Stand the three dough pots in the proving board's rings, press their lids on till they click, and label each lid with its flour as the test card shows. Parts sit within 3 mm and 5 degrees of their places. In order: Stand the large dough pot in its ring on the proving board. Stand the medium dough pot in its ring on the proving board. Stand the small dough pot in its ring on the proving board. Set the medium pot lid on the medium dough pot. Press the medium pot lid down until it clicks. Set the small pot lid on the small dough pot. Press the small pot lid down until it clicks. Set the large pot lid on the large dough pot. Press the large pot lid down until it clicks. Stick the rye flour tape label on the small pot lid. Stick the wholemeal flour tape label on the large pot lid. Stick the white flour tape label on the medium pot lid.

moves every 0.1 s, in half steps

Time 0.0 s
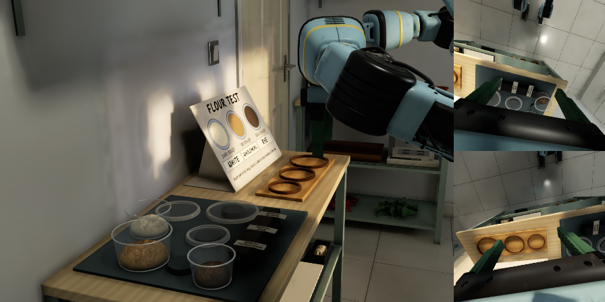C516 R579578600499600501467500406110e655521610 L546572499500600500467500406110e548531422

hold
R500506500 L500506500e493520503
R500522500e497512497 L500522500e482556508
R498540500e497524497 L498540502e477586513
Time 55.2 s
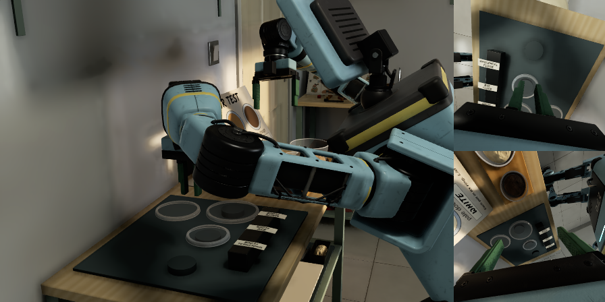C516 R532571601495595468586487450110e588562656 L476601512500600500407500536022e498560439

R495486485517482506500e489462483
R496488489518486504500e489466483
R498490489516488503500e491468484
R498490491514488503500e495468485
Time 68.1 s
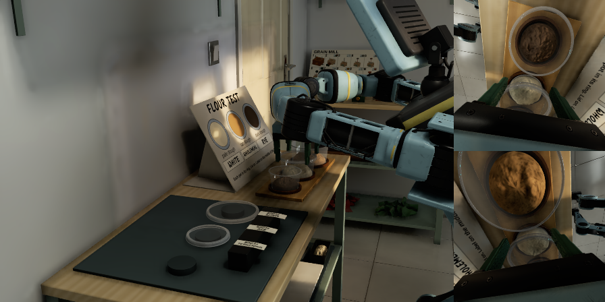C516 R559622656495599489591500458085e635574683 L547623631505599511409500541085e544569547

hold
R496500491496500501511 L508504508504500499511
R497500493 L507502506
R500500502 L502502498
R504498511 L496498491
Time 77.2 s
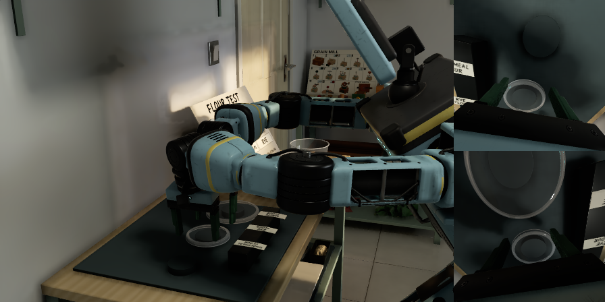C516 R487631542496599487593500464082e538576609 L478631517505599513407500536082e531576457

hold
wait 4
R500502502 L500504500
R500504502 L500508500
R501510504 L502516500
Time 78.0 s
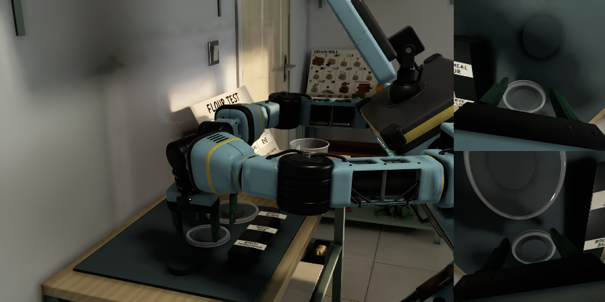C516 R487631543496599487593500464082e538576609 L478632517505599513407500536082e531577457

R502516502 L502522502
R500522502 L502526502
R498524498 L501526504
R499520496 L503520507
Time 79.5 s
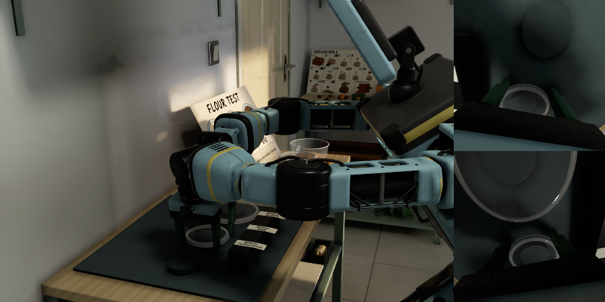C516 R486637541495599489593500465079e538580607 L478638519504599512406500535079e531580458

R498494489 L506494511
R498488489 L506488511
R500482492 L508482512
R501474494 L509476514
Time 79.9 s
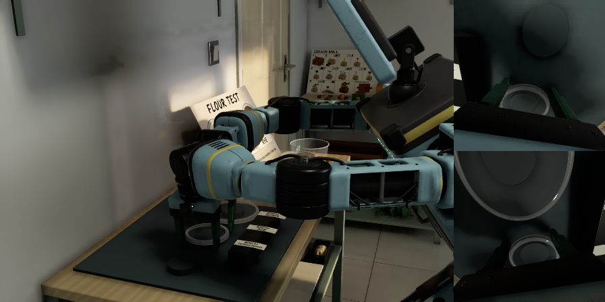C516 R486635541496599489593500464079e538579607 L478636519504599511406500535079e531579458

R503470497 L511472517
R502468498 L512470519
R504466499 L512468519
R504468499e502478509 L514472519
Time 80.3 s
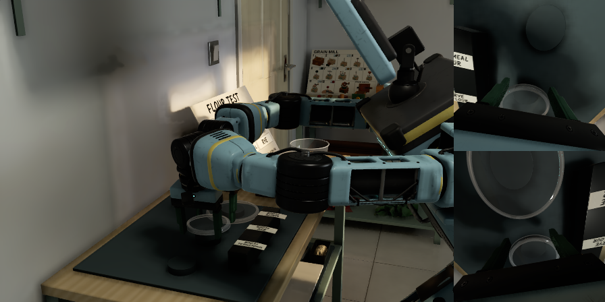C516 R488629543495599489593500464079e538576609 L479630520504599512406500535079e531576459

R505474497 L514476519
R505482497 L513482517
R503486497 L511488517
L509494514
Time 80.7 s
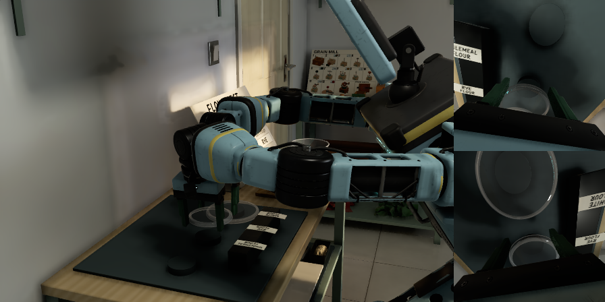C516 R489625544495599489593500464079e539573611 L481626522504599512406500535079e531574459

hold
hold
B499499499
B496495495
B491488487
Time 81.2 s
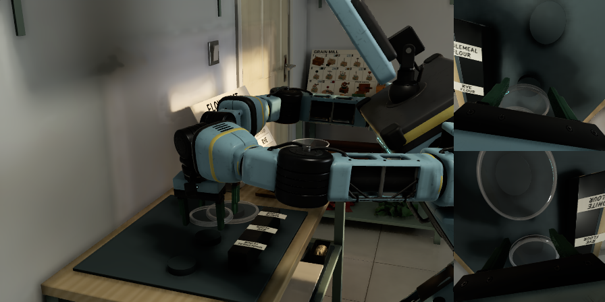C516 R490625545496599489593500464079e540573612 L481626523504599512406500535079e531574460

B485480478
B481474471
L509496516 B479471468
B479471468
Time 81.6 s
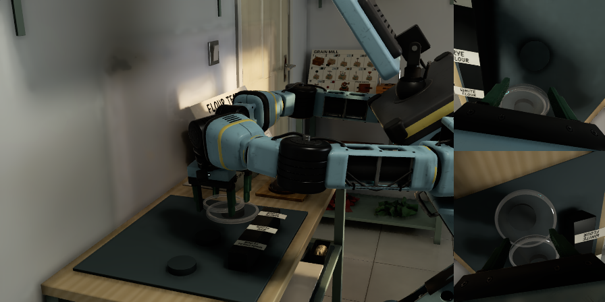C516 R499625567495599489590500457079e554573629 L489626545505599511409500542079e534574478

B481474472
B485480478
B492489487
L507500508
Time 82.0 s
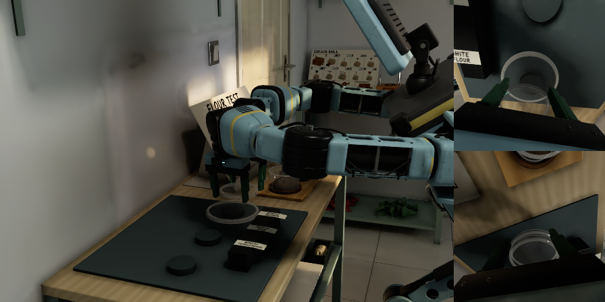C516 R509625585494599489587500451079e568573643 L498626564506599510413500549079e537574494

hold
hold
hold
hold
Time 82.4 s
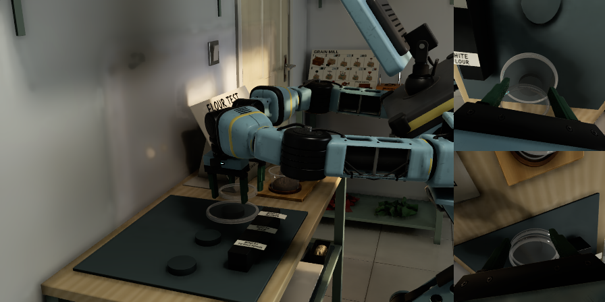C516 R508625584494599490587500451079e567573642 L497626563506599511412500548079e537574493

hold
hold
hold
hold
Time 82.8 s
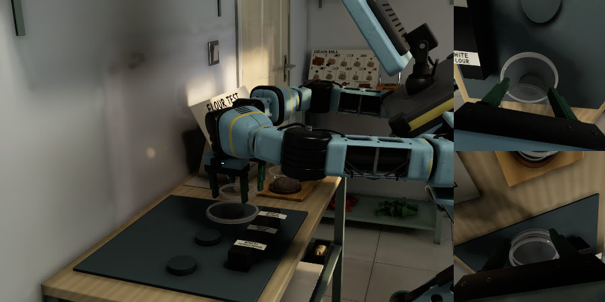C516 R508625584494599490587500451079e567573642 L497626563506599511412500548079e537574493

R501496496 L513496515
R503492503496500501500 L518492520
R512486513 L526486532
R520480523496498501500 L534482540502500498500
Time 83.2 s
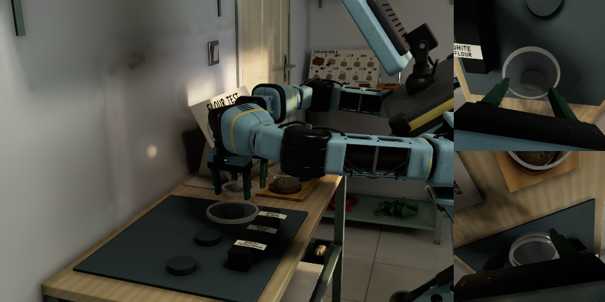C516 R511623587494599489587500451079e568572646 L499624566506599511412500548079e537573494

R531474535 L546476553
R539468545497496503500 L554472561505498497500
R547466555497496503500e537480574 L562470571505498497500
R553470559498496502500e541484574 L570470575502498498500
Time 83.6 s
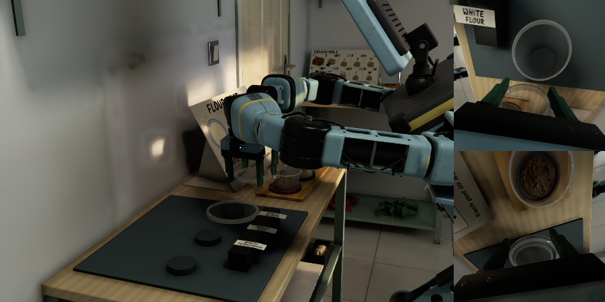C516 R520617599494599489589500454079e574569659 L509619578505599511411500545079e538570500

R558476562498496502500e551490577 L575474578502498498500
R560480564496496501500e555492575 L577480578505498497500
R560488562496496499500 L576490576505498497500
R557494559498496502500 L574496573503498497500
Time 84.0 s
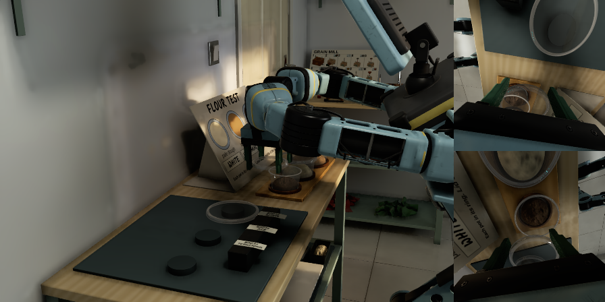C516 R533614613495599488590500457079e586568675 L523616592505599512409499542079e539566510

R551504550498496502500 L566506565
R542510542 L558512555503500497500
R531514529 L546516543
R521516517498498502500 L534518532
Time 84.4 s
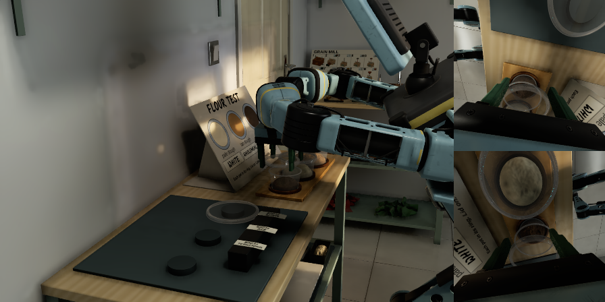C516 R542617623495599488591500459079e596570685 L532618601505599511408500540079e541567518

R509516506 L524518522504502499500
R502514498 L515516516
R497510495 L510510510
R495506493 L508506508
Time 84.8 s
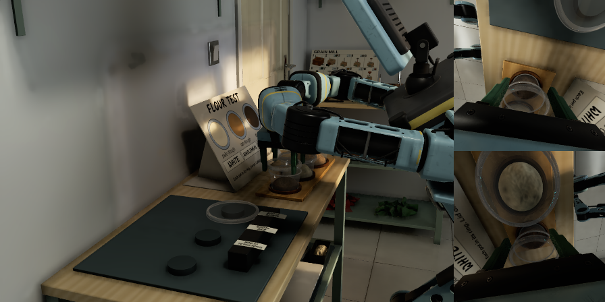C516 R543620624495599489591500459079e598572687 L533621603504599512408499540079e541568520

R495504493
hold
hold
hold
R497502493 L510502508
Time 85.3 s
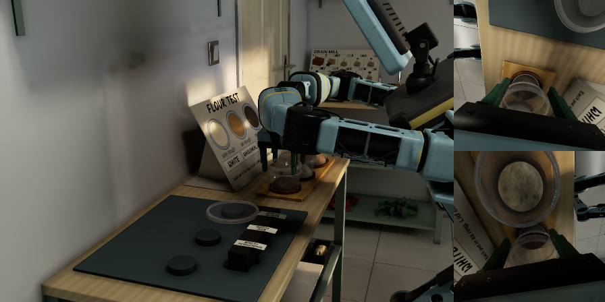C516 R543620624495599489591500459079e598572687 L534622603504599512408499540079e541569520

R499504494 L510504510
R499506494 L512508511
R499510496 L512510511
R499514494 L512514509
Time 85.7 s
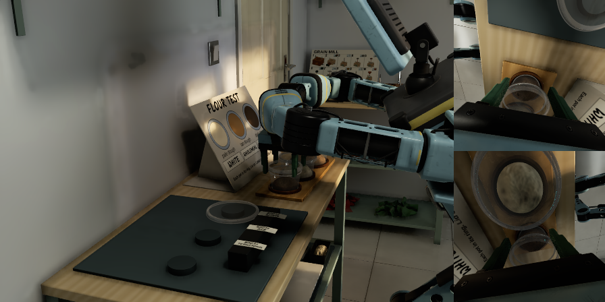C516 R544622624495599489591500459079e598573687 L534623603504599512408499540079e541569520

R499514494 L512514509
R499512494 L510512508
R497510493 L510510508
R497508493e500496500 L510508508
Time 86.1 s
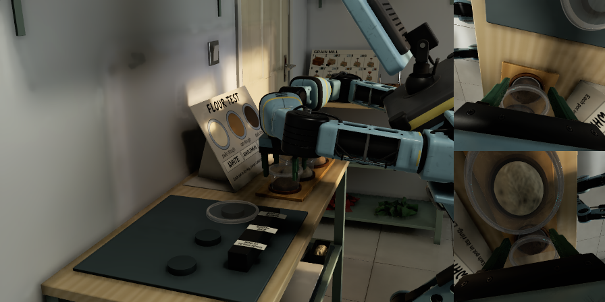C516 R544625624495599489591500459079e598575688 L535626603504599512408499540079e540571520

hold
R495500493 L508502508
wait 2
R497500495498500502511 L508502508503502497511
R498500498 L507502506
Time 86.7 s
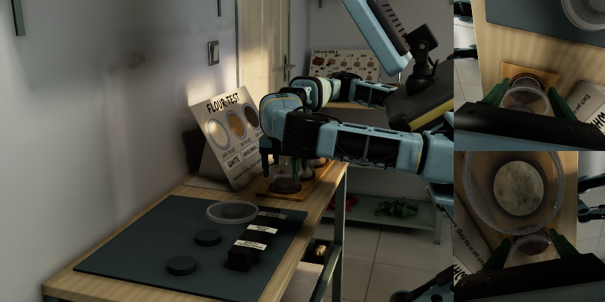C516 R544625624495599488591500459086e598574688 L535626603505599512408499540078e540571520

R502500502 L502502498
R504498509 L496498491
R504490509 L494490490
R501482504 L493482494
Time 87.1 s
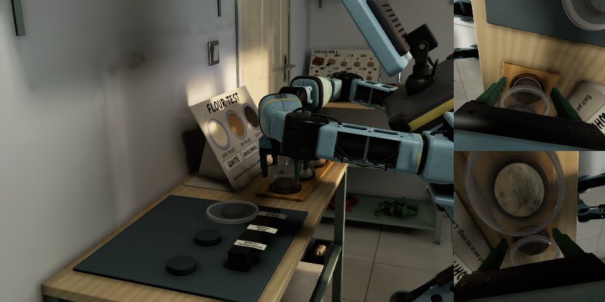C516 R545624625494599487591500459090e600574689 L535626603506599513409500541090e540572518

R500478500 L494478499
R499478496 L497478503
R496484491 L500486508
R494492490 L504494511
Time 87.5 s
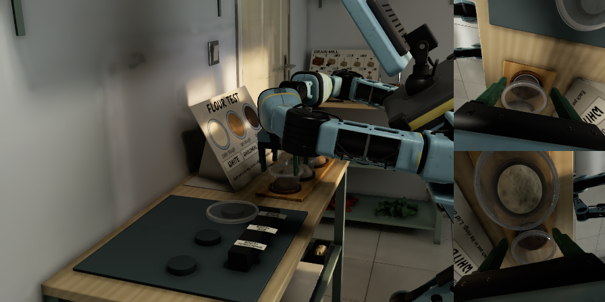C516 R544620625494599487591500459090e599572688 L534622603506599513409500541090e540570519

R496498491 L502498509
R497500493 L503500507
hold
hold
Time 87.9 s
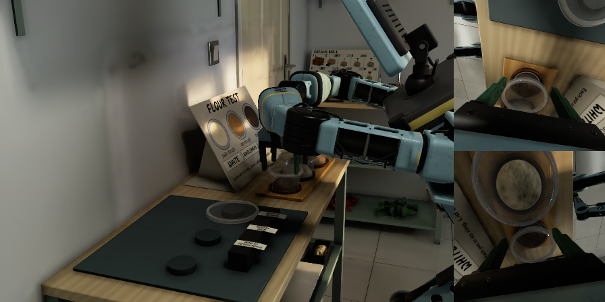C516 R544620623494599487591500459090e598572687 L535621605506599513409500541090e541569521

R500500500500500500462 L500500500500500500462
hold
hold
hold
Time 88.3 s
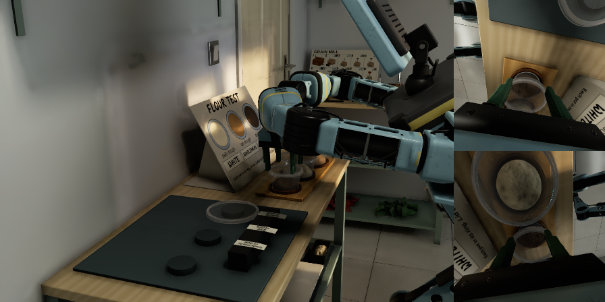C516 R544620623494599487591500459053e598572687 L535621605506599513409500541060e541569521

hold
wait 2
R500502500 L500502500
R500504500 L500504500
R500508500 L500508500
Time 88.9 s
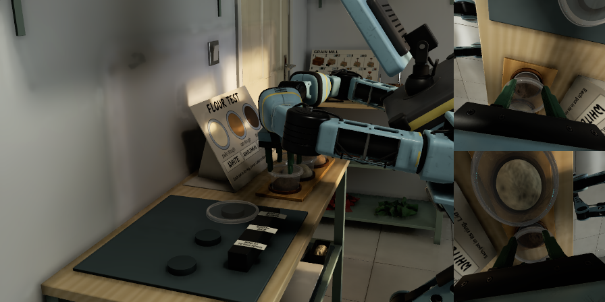C516 R544620623494599487591500459052e598572687 L535622605506599513409500541052e541570521

R500510500 L500510500
R500512500 L500512500
R500512500 L500514500
R500512500 L498516498
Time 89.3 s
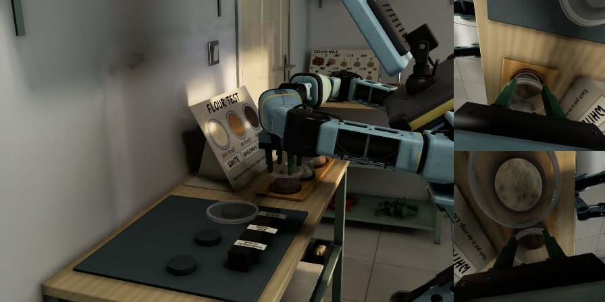C516 R544622623494599488591500459052e598573687 L535623605506599513409500541052e541570521

R500512502 L500516500
hold
R500510502498500498500
hold
hold
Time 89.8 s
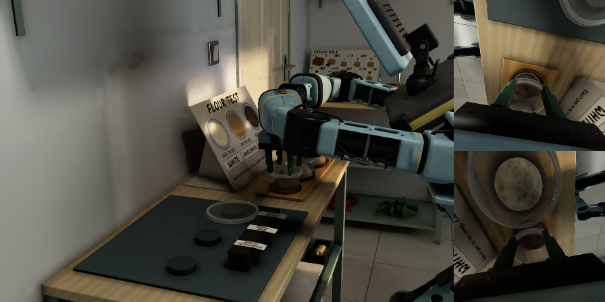C516 R544622623494599487591500459052e598573687 L535623605506599513409500541052e541570521

R500504502 L500508500
R500494502 L500498500
R500474500 L500480498
R498456498500500500503 L498458498500500502503
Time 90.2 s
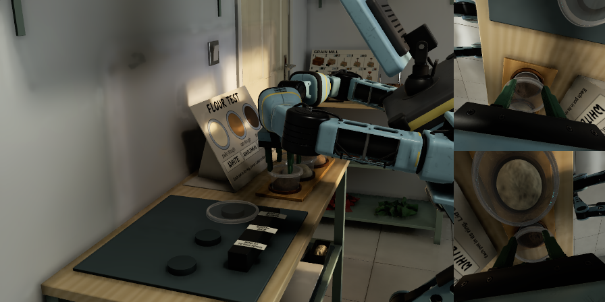C516 R544618623495599487591500459052e598572687 L534620604506599513409500541052e541570521

R494450490e490472488 L490448488
R483454482500500500522e482468480 L480452477500500500521
R468470468500498500500 L464470459
R458492460500498500527 L453490443500498500527
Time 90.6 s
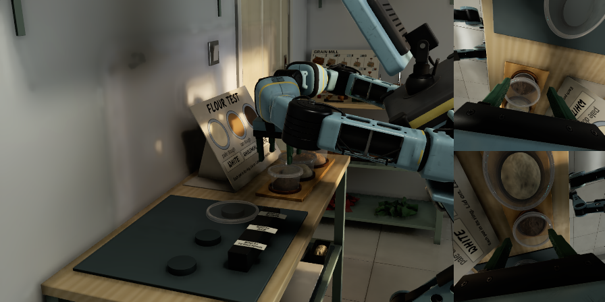C516 R539610618495599487592500460082e594567683 L529612598505599513409500541083e541565517

R448504448500498500500 L444500428
R443512443500498500500 L437510421500498500500
R441516440500498500500 L434514418
R439518440500498500500 L434516418500498500500
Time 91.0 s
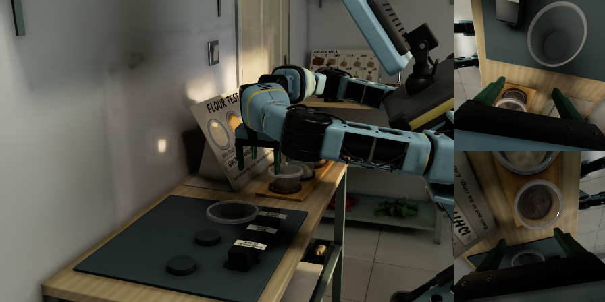C516 R527613606495599487592499461096e583568671 L516614581505599513408500539096e538567502

R441518440e453502433 L436516419500496500500
R441518442500498502500 L434514418
R441516442500496502500 L433512420500498500500
R441518442 L435516420500498500500
